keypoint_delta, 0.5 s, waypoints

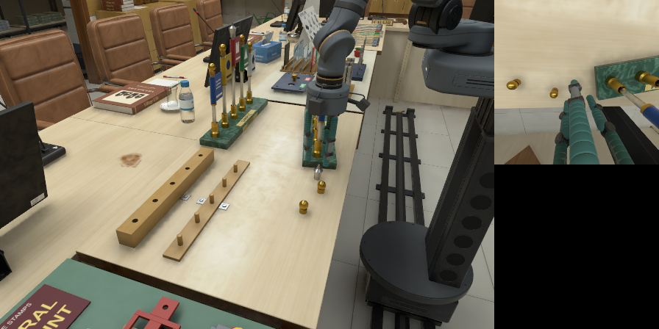R 199 460 811, 0 100 0, -41 0 91, 44. Base. Camera 535, 0 52 86, 100 0 0

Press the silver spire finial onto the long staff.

R501518501 B500500500
